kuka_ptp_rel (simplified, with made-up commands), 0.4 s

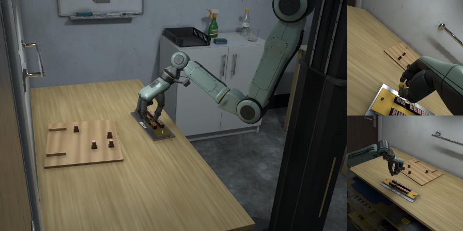R joints 46 7 110 30 -91 -46, 487 -263 84, 3 -1 -100, 99 12 3, 16, tips 20 38 149, 31 74 150, 8 72 150, -13 51 68. Torso joints 653. Base. Camera 795 1110 774, -26 -86 -43, -96 26 4

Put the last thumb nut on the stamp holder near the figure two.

PTP_REL {A1 2.55, A2 -5.98, A3 3.67, A4 1.73, A5 -0.27, A6 -4.93}
GRIP(1.0)
